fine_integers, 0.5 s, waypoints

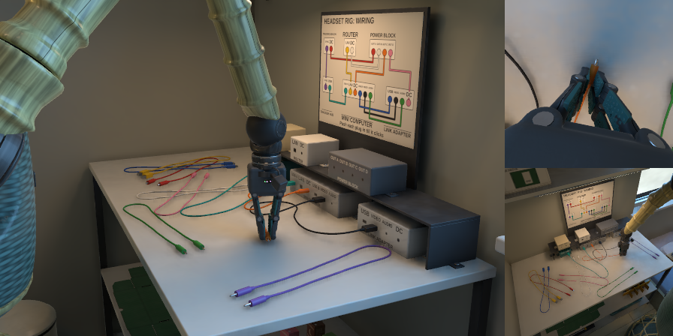R 654 -139 24, 0 -1 -100, -86 51 0, 10. Camera -18 -1038 464, 56 79 -26, 82 -58 -1
65395,-13930,2433,15472,-27232,154,1022

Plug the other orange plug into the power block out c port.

67147,-14435,8906,21300,-22986,210,10
